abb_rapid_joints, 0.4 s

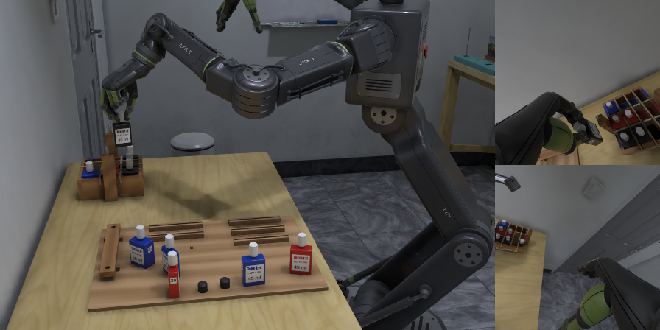R joints 116 10 -80 100 -99 100 -92, 424 52 386, 0 0 -100, 100 0 0, 96, tips 15 -12 123, 21 106 124, 4 106 125, -13 107 122, -28 104 102. L joints 68 57 -51 88 42 -92 60, 572 438 226, 1 1 -100, -75 -66 -2, 8, tips 15 -35 124, 24 -58 126, 7 -58 126, -10 -43 56, -22 -41 51. Torso joints 427. Base. Camera -165 1526 611, 33 -87 -37, -93 -36 0
T_ROB_R: MoveAbsJ [116.0,9.8,-79.8,99.9,-99.5,100.0,-91.7], vmax, fine, tool0;
T_ROB_R: g_MoveTo 96.0;
T_ROB_R: Set_thumb [15.0,-12.0,123.1];
T_ROB_R: Set_index [21.1,105.7,124.2];
T_ROB_R: Set_middle [4.0,106.3,125.3];
T_ROB_R: Set_ring [-12.5,106.7,121.6];
T_ROB_R: Set_little [-28.1,104.4,102.2];
T_ROB_L: MoveAbsJ [68.1,56.7,-50.9,88.0,42.4,-91.6,59.6], vmax, fine, tool0;
T_ROB_L: g_MoveTo 7.7;
T_ROB_L: Set_thumb [15.4,-35.4,124.3];
T_ROB_L: Set_index [24.2,-57.9,125.6];
T_ROB_L: Set_middle [6.8,-58.3,125.6];
T_ROB_L: Set_ring [-10.1,-43.3,55.8];
T_ROB_L: Set_little [-21.9,-41.5,51.0];
Set_torso [427.3];
Set_base [0.0,0.0,0.0];

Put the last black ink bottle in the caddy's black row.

T_ROB_R: MoveAbsJ [116.0,9.7,-79.8,99.9,-99.4,100.0,-91.6], vmax, fine, tool0;
T_ROB_R: Set_thumb [14.9,-12.0,123.1];
T_ROB_L: MoveAbsJ [71.4,44.7,-52.9,84.0,38.9,-92.1,57.7], vmax, fine, tool0;
T_ROB_L: g_MoveTo 0.0;
T_ROB_L: Set_thumb [16.4,-47.4,120.7];
T_ROB_L: Set_index [22.9,-52.3,123.8];
T_ROB_L: Set_middle [6.3,-51.4,122.7];
T_ROB_L: Set_ring [-10.2,-43.6,55.5];
T_ROB_L: Set_little [-21.3,-41.0,51.2];
Set_base [0.1,-0.1,0.0];
